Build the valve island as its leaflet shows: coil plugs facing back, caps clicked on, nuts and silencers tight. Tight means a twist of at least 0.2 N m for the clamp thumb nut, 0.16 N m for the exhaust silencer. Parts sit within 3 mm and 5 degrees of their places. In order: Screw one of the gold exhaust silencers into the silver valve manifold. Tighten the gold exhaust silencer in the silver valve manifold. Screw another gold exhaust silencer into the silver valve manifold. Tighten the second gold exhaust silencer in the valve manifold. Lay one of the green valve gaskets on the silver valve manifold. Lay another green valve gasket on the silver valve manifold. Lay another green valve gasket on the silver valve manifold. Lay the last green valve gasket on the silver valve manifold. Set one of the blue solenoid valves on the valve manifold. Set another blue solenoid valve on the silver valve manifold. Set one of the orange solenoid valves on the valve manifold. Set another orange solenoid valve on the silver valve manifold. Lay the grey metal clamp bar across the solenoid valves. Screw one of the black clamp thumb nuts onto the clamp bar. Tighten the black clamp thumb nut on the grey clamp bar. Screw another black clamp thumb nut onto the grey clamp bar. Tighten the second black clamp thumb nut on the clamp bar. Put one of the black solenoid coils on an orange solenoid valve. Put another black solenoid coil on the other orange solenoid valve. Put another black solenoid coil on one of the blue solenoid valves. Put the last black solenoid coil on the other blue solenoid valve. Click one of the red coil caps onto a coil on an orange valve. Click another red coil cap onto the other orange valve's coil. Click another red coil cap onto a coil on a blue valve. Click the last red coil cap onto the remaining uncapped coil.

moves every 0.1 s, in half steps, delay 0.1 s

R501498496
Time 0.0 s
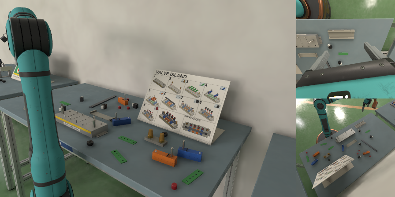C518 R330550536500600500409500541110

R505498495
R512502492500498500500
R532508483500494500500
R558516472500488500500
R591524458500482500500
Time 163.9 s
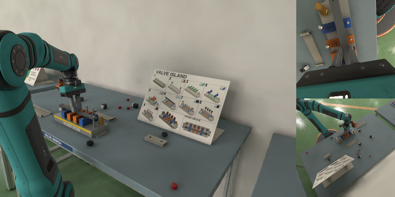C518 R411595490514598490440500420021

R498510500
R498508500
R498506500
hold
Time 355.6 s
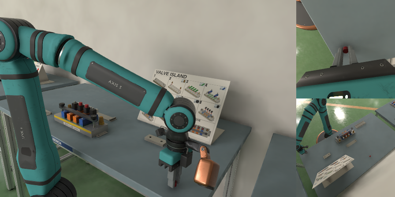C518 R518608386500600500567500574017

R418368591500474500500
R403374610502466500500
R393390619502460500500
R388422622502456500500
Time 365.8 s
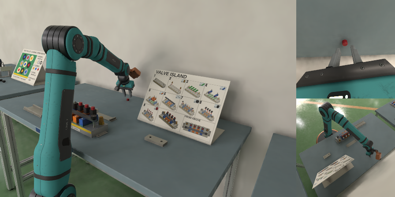C518 R465608596514588545404500529032

R498528498
R498520498
hold
R500502498
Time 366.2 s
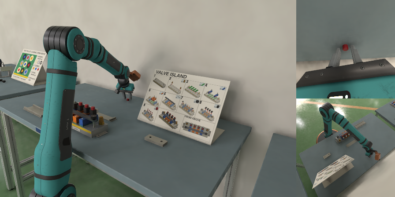C518 R465612596514588545404500529032

hold
R500498498500500500476
hold
hold
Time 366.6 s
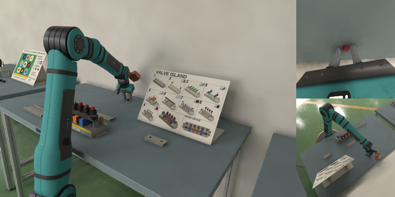C518 R465613596514588545404500529017

hold
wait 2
R498484498
R495468493500502500500
R486434477500504500500
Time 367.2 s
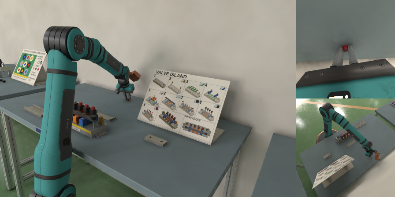C518 R465611596514588545404500529017

R471402456500508500500
R451376426500512500500
R433366400500516500500
R418372381500518500500
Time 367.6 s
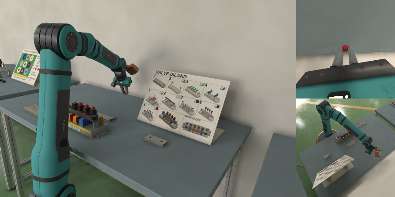C518 R458594587516588544406500534017

R412390370500520500500
R409420365500520500500
R409452363498520500500
R407476365498520502500
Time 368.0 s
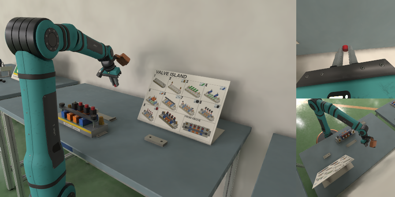C518 R444580566521588543410500544017

R407490365498518502500
R407498363500518502500
R407500363500516500500
R405500363498514500500
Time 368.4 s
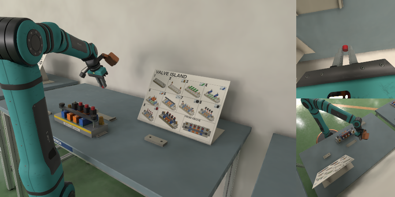C518 R429579545525588540415500553017

R405500365498512502500
R406500367498510502500
R410500370498508502500
R418500381
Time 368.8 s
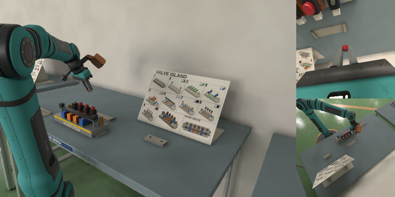C518 R414579524528588539419500559017

R429500400
R448500427500502502500
R466502453
R482502474
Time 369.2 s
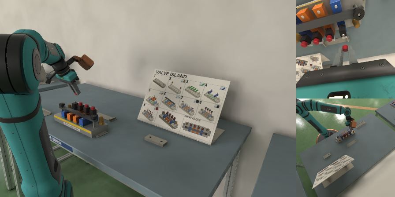C518 R404579511528588538420500560017

R490508488
R495520495
R498534500
R498534500
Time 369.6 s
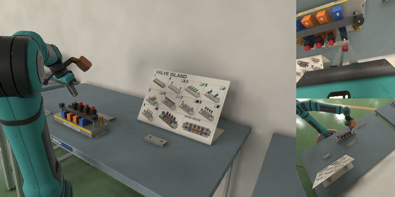C518 R403581509528588538420500560017

R500528500
hold
hold
hold
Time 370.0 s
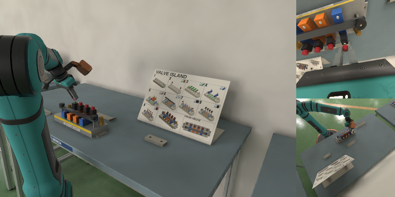C518 R403585510528588538420500560017

hold
R498500498
hold
R497504495
R498506498
R498510498
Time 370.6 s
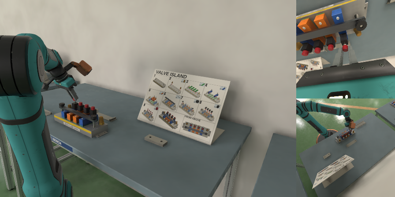C518 R403586509528588538420500560017

R498512498
R498512498
R498512498
R500512500
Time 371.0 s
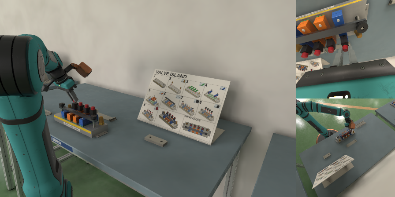C518 R403588509528588538420500560017

R500512500
R500512500
R500514498
hold
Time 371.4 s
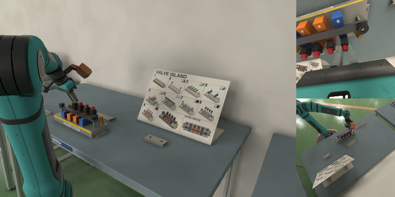C518 R403589509528588539420499560017

R500510498
R500506500
R500500500
R500496500
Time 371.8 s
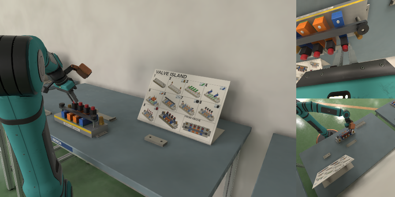C518 R403589509528588538420500560017

R500494500
hold
hold
R500494500500500500511
R500496500
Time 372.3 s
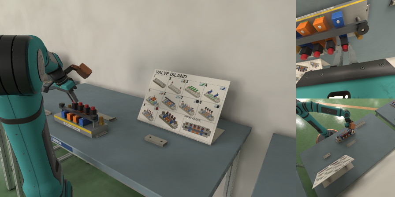C518 R403589509528588537420500560017

R500494498
R498492498
R499478496500502500500
R498460491498506500500
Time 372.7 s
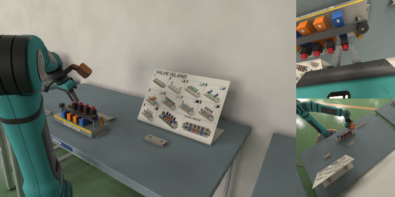C518 R403588509528588537420500560028

R496436477495514505500
R493418460488520508500
R490410431481524517500
R485412406473524524540
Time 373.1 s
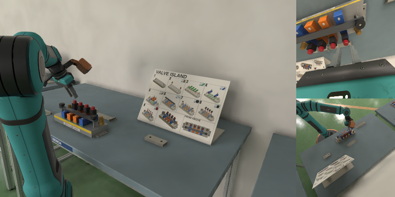C518 R402578506528590532425500566028

R483424383471514527540
R481436370468502529540
R481444368471488527531
R482454375471478525500
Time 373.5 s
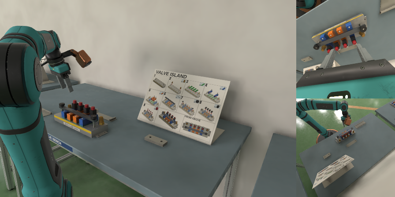C518 R400567488516597516430500571084

R482476397474476522500
R483500424476478518500
R486522455481484513500
R492530476486490510500
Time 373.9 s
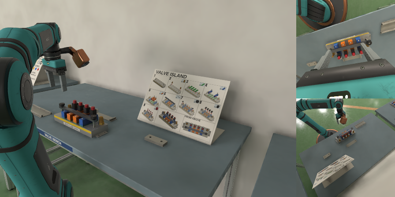C518 R397563472503600504421500562090

R496524491
R499516496
hold
hold
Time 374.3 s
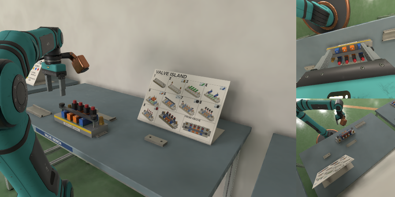C518 R397567470500600500420500560090

hold
hold
hold
hold
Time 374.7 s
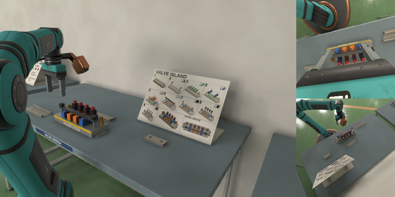C518 R397567470500600500420500560090

hold
hold
hold
hold
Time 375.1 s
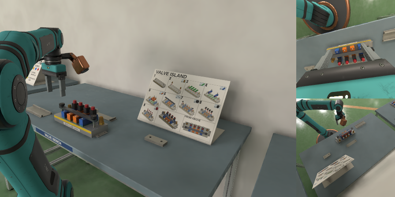C518 R397567470500600500420500560090

done
